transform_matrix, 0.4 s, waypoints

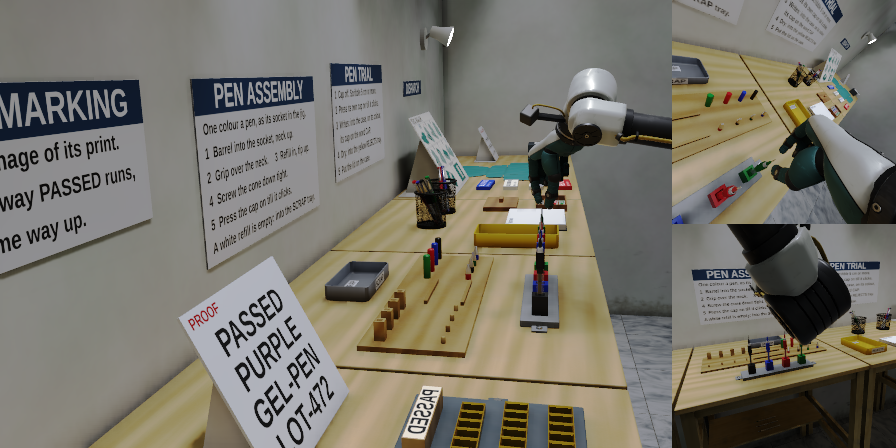R 448 -519 167, 5 -7 -100, 54 -84 9, 10, tips 15 29 125, 15 64 126, 7 44 74, -9 40 66, -21 39 59. Base. Camera 381 800 394, 33 -92 -20, -94 -33 -5
matrix: 0.840 0.540 0.047 0.448 0.542 -0.837 -0.075 -0.519 -0.001 0.088 -0.996 0.167; gripper: 0.010; thumb: 0.015 0.029 0.125; index: 0.015 0.064 0.126; middle: 0.007 0.044 0.074; ring: -0.009 0.040 0.066; little: -0.021 0.039 0.059
base: 0.000 0.000 0.000

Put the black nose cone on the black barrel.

matrix: 0.840 0.541 0.045 0.448 0.543 -0.837 -0.074 -0.519 -0.003 0.086 -0.996 0.187
